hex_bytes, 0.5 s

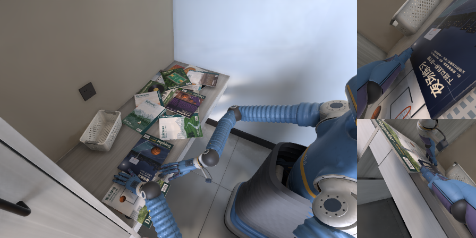R 8 933 401, -23 97 0, -97 -23 -1, 30, tips 62 120 84, 27 161 111, 4 171 120, -18 163 112. L -244 934 334, -19 98 10, 86 22 -46, 30, tips 62 -120 84, 27 -159 112, 5 -172 118, -18 -161 114. Camera 1643, -1 74 67, 100 1 0

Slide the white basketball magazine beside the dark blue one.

801800800800800800B9B8008008008008008008028447988077F680C7FF8597DF800800800DDC8008008008008008008008008008087E17DB
